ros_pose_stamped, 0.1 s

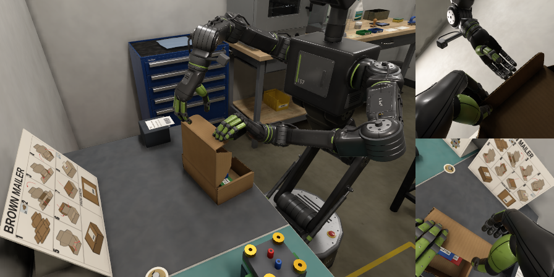R 607 -10 275, -26 0 -97, 96 3 -26, 54, tips 15 12 124, 21 81 126, 4 81 125, -13 82 122, -27 84 109. L 582 70 226, 96 -12 -27, -24 22 -95, 0, tips 15 -40 124, 21 -53 125, 3 -50 125, -12 -47 121, -27 -52 108. Base. Camera 964 650 687, -42 -71 -56, -85 53 -3
right_pose: {position: {x: 0.6074, y: -0.0105, z: 0.2748}, orientation: {x: -0.692, y: -0.710, z: 0.093, w: 0.094}}
right_gripper: {position: 0.0540}
right_thumb: {thumb_x: 0.0149, thumb_y: 0.0123, thumb_z: 0.1244}
right_index: {index_x: 0.0206, index_y: 0.0812, index_z: 0.1256}
right_middle: {middle_x: 0.0039, middle_y: 0.0814, middle_z: 0.1253}
right_ring: {ring_x: -0.0125, ring_y: 0.0818, ring_z: 0.1217}
right_little: {little_x: -0.0272, little_y: 0.0835, little_z: 0.1095}
left_pose: {position: {x: 0.5824, y: 0.0701, z: 0.2262}, orientation: {x: -0.469, y: 0.644, z: -0.413, w: 0.441}}
left_gripper: {position: 0.0000}
left_thumb: {thumb_x: 0.0145, thumb_y: -0.0396, thumb_z: 0.1236}
left_index: {index_x: 0.0208, index_y: -0.0531, index_z: 0.1254}
left_middle: {middle_x: 0.0033, middle_y: -0.0499, middle_z: 0.1252}
left_ring: {ring_x: -0.0116, ring_y: -0.0466, ring_z: 0.1209}
left_little: {little_x: -0.0273, little_y: -0.0524, little_z: 0.1084}
base: {forward: 0.0000, left: 0.0000, turn_left: 0.000}

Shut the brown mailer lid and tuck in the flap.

right_pose: {position: {x: 0.6075, y: -0.0107, z: 0.2746}, orientation: {x: -0.692, y: -0.710, z: 0.093, w: 0.094}}
right_gripper: {position: 0.0544}
right_thumb: {thumb_x: 0.0150, thumb_y: 0.0119, thumb_z: 0.1243}
right_index: {index_x: 0.0206, index_y: 0.0815, index_z: 0.1256}
right_middle: {middle_x: 0.0039, middle_y: 0.0816, middle_z: 0.1253}
right_ring: {ring_x: -0.0125, ring_y: 0.0820, ring_z: 0.1218}
right_little: {little_x: -0.0271, little_y: 0.0829, little_z: 0.1087}
left_pose: {position: {x: 0.5829, y: 0.0703, z: 0.2260}, orientation: {x: -0.469, y: 0.645, z: -0.413, w: 0.440}}
left_thumb: {thumb_x: 0.0108, thumb_y: -0.0663, thumb_z: 0.1101}
left_index: {index_x: 0.0193, index_y: -0.0326, index_z: 0.1155}
left_middle: {middle_x: 0.0045, middle_y: -0.0419, middle_z: 0.1211}
left_ring: {ring_x: -0.0111, ring_y: -0.0437, ring_z: 0.1196}
left_little: {little_x: -0.0271, little_y: -0.0523, little_z: 0.1084}
